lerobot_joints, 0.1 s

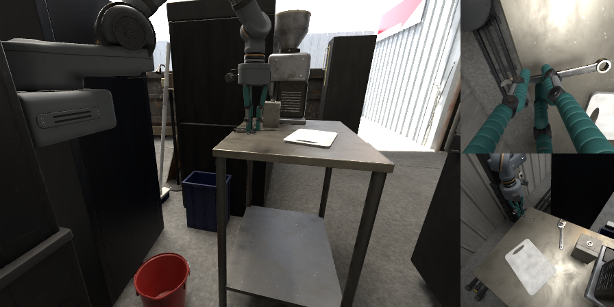R joints 46 -6 34 107 -12 46 9, 450 -347 954, 0 0 -100, 88 48 0, 23. Torso joints 811. Base. Camera -259 -456 1101, 92 24 -32, 26 -97 0
{"j1.pos": 45.8, "j2.pos": -6.0, "j3.pos": 34.0, "j4.pos": 106.5, "j5.pos": -12.1, "j6.pos": 45.9, "j7.pos": 9.4, "grip.pos": 18, "t1.pos": 810.8, "forward.pos": 0.0, "left.pos": 0.0, "turn_left.pos": 0.0}

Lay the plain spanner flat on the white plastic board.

{"j1.pos": 46.0, "j2.pos": -5.9, "j3.pos": 34.4, "j4.pos": 105.9, "j5.pos": -12.0, "j6.pos": 46.2, "j7.pos": 8.8, "grip.pos": 0, "t1.pos": 810.8, "forward.pos": 0.0, "left.pos": -8.6, "turn_left.pos": 0.0}
